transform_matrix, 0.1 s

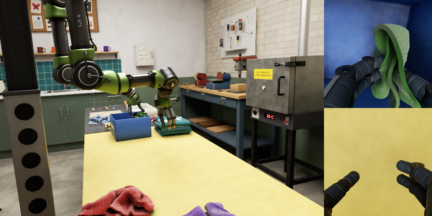R 456 -157 952, 10 -2 -99, -4 -100 2, 56, tips 0 -37 145, 12 36 147, -12 36 146. L 485 288 906, 3 -1 -100, 99 -17 3, 6, tips 0 26 143, 12 4 145, -12 1 146. Base. Camera -110 -1116 1227, 49 86 -17, 87 -50 -4
right matrix: 0.994 -0.045 0.100 0.456 -0.042 -0.999 -0.024 -0.157 0.101 0.019 -0.995 0.952; gripper: 0.056; thumb: 0.000 -0.037 0.145; index: 0.012 0.036 0.147; middle: -0.012 0.036 0.146
left matrix: 0.167 0.985 0.032 0.485 0.986 -0.167 -0.006 0.288 0.000 0.032 -0.999 0.906; gripper: 0.006; thumb: 0.000 0.026 0.143; index: 0.012 0.004 0.145; middle: -0.012 0.001 0.146
base: 0.000 0.000 0.000

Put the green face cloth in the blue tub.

right matrix: 0.994 -0.045 0.100 0.456 -0.042 -0.999 -0.023 -0.157 0.101 0.019 -0.995 0.952; middle: -0.012 0.036 0.147
left matrix: 0.168 0.983 0.070 0.477 0.986 -0.168 -0.012 0.290 0.000 0.071 -0.997 0.883; gripper: 0.000; thumb: 0.000 0.006 0.136; index: 0.012 0.020 0.135; middle: -0.012 0.019 0.135
